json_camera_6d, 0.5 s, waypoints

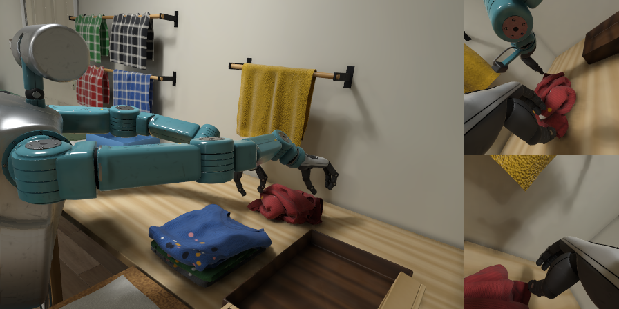R 276 102 993, 31 88 36, 92 -37 12, 32, tips 15 23 124, 21 70 126, 4 70 125. L 63 115 1027, 19 93 31, -98 22 -4, 38, tips 15 -20 124, 21 -74 125, 4 -73 125. Base. Camera 462, 8 -96 -28
{"right": {"position": [0.276, 0.102, 0.993], "rotation": [-0.243, -0.294, 0.924, 0.919, -0.374, 0.123], "gripper": 0.032, "thumb": [0.015, 0.023, 0.124], "index": [0.021, 0.070, 0.126], "middle": [0.004, 0.070, 0.125]}, "left": {"position": [0.063, 0.115, 1.027], "rotation": [0.106, 0.294, -0.950, -0.975, 0.216, -0.042], "gripper": 0.038, "thumb": [0.015, -0.020, 0.124], "index": [0.021, -0.074, 0.125], "middle": [0.004, -0.073, 0.125]}, "base": [0.000, 0.000, 0.000]}

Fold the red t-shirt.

{"right": {"position": [0.272, 0.151, 1.008], "rotation": [-0.243, -0.297, 0.924, 0.937, -0.319, 0.144], "gripper": 0.032, "thumb": [0.015, 0.024, 0.124], "index": [0.021, 0.070, 0.126], "middle": [0.004, 0.069, 0.125]}, "left": {"position": [0.060, 0.162, 1.041], "rotation": [0.106, 0.293, -0.950, -0.976, 0.216, -0.042], "gripper": 0.038, "thumb": [0.015, -0.021, 0.124], "index": [0.021, -0.073, 0.125], "middle": [0.004, -0.073, 0.125]}, "base": [0.000, 0.000, 0.000]}
